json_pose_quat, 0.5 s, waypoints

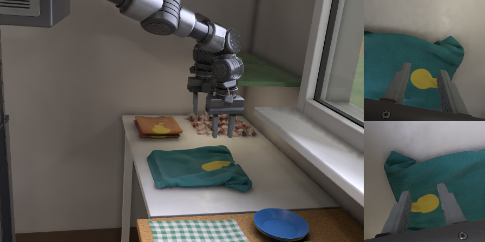R 630 -67 926, 3 0 -100, -99 -10 -3, 39. L 606 179 927, 3 1 -100, 99 10 3, 39. Base. Camera 316 -1285 1386, 14 94 -32, 99 -12 8
{"right": {"position": [0.630, -0.067, 0.926], "rotation": [0.011, -0.742, 0.670, -0.011], "gripper": 0.039}, "left": {"position": [0.606, 0.179, 0.927], "rotation": [0.008, 0.671, 0.741, 0.012], "gripper": 0.039}, "base": [0.000, 0.000, 0.000]}

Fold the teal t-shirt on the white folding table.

{"right": {"position": [0.630, -0.067, 0.797], "rotation": [0.012, -0.742, 0.670, -0.010]}, "left": {"position": [0.605, 0.179, 0.799]}}
